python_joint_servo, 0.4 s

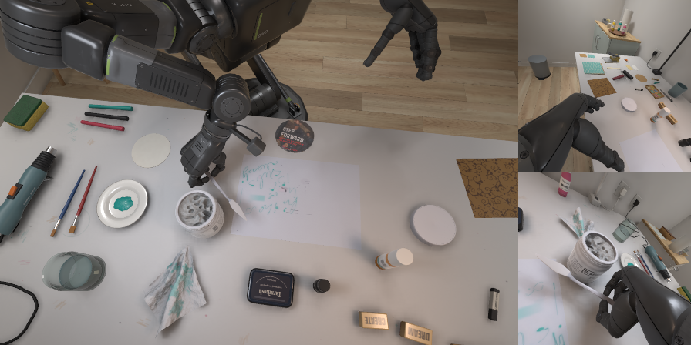R joints 2 126 16 134 -93 92 -36, 402 -399 784, 2 -2 -100, 2 -100 2, 1, tips 17 35 106, 19 57 107, 6 44 65, -10 41 58, -22 41 52. L joints 135 28 -78 122 -110 97 -26, 517 10 969, 42 -60 -68, -72 -68 15, 96, tips 15 12 123, 21 -106 124, 4 -106 125, -13 -107 122, -28 -104 102. Torso joints 81. Camera 689 -434 1381, -35 21 -91, 59 80 -4
right.servo_j([0.027, 2.196, 0.273, 2.338, -1.622, 1.612, -0.620])
right.gripper.move(0.001)
right.move_thumb(0.017, 0.035, 0.106)
right.move_index(0.019, 0.057, 0.107)
right.move_middle(0.006, 0.044, 0.065)
right.move_ring(-0.010, 0.041, 0.058)
right.move_little(-0.022, 0.041, 0.052)
left.servo_j([2.349, 0.495, -1.353, 2.132, -1.913, 1.699, -0.452])
left.gripper.move(0.096)
left.move_thumb(0.015, 0.012, 0.123)
left.move_index(0.021, -0.106, 0.124)
left.move_middle(0.004, -0.106, 0.125)
left.move_ring(-0.013, -0.107, 0.122)
left.move_little(-0.028, -0.104, 0.102)
torso.move(0.081)

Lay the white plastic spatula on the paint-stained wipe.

right.servo_j([0.198, 2.232, 0.298, 2.272, -1.559, 1.704, -0.843])
right.gripper.move(0.000)
right.move_thumb(0.018, 0.038, 0.104)
right.move_index(0.020, 0.054, 0.106)
right.move_little(-0.021, 0.041, 0.052)
